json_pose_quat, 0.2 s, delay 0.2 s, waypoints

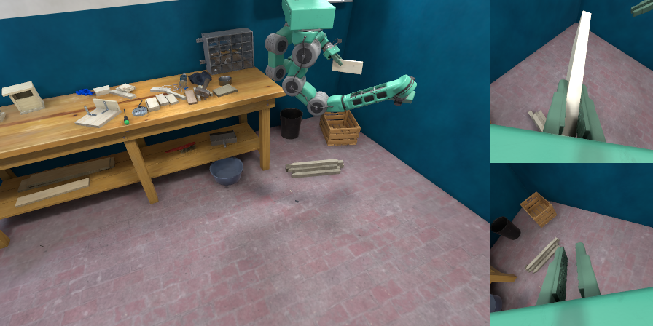R 509 -218 953, 38 66 -64, 87 -49 1, 15. L 316 221 1004, 63 -53 -58, -64 -77 0, 14. Base. Camera -204 -1508 1604, -7 77 -64, 100 5 -5
{"right": {"position": [0.509, -0.218, 0.953], "rotation": [0.211, -0.783, -0.457, -0.367], "gripper": 0.015}, "left": {"position": [0.316, 0.221, 1.004], "rotation": [0.158, 0.834, -0.303, 0.433], "gripper": 0.014}, "base": [0.000, 0.000, 0.000]}

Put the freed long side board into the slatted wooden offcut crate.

{"right": {"position": [0.511, -0.218, 0.953], "rotation": [0.209, -0.784, -0.454, -0.368]}, "left": {"position": [0.318, 0.222, 1.005], "rotation": [0.155, 0.835, -0.300, 0.434], "gripper": 0.000}, "base": [0.083, 0.051, 0.000]}
